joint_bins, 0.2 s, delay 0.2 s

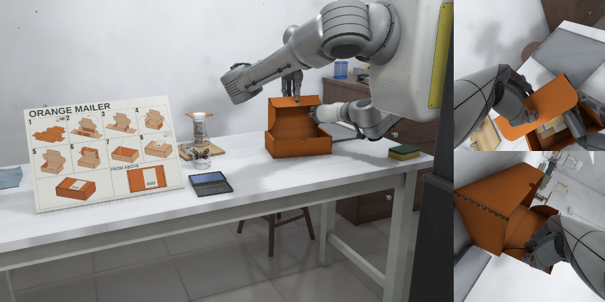R joints 54 37 -100 109 -39 -74 30, 602 -36 875, 93 -30 -20, 31 95 -1, 0, tips 17 42 134, 25 54 136, 7 55 135, -11 54 131. L joints 58 30 -51 105 48 -96 58, 641 44 941, -25 6 -97, -94 22 26, 31, tips 15 -27 134, 25 -74 135, 7 -75 135, -11 -75 131. Torso joints 719. Base. Camera -699 803 1263, 89 -32 -32, -35 -94 -3

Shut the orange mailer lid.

128 128 128 128 128 128 128 0 126 120 134 129 132 132 128 130 130 128 129 129 128 128 128 129 128 128 128 70 128 125 127 128 130 128 128 129 128 128 129 128 128 128 128 128
